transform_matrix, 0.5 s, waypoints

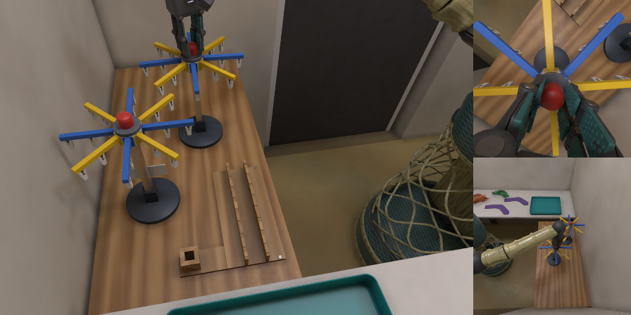R 882 -446 1049, 0 1 -100, 98 22 0, 29. Base. Camera 1056 314 1497, -24 -60 -76, -93 37 0
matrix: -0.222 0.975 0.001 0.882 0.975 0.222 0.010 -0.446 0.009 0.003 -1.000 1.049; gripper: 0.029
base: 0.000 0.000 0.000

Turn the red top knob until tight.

matrix: 0.737 0.676 0.000 0.882 0.676 -0.737 0.010 -0.446 0.006 -0.007 -1.000 1.050; gripper: 0.023
base: 0.000 0.000 0.001
